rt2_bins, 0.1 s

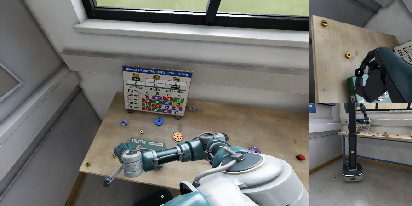R 349 37 924, 1 0 -100, 96 29 1, 7, tips 17 31 106, 19 61 107, 6 45 62, -10 43 56, -22 42 51. Base. Head -25 51. Camera 121 -34 1602, 57 -26 -78, -42 -91 0

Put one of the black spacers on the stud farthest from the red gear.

0 126 111 129 128 128 126 255 128 127 129 128 129 129 128 128 128 128 128 128 128 128 128 128 128 128 128 128
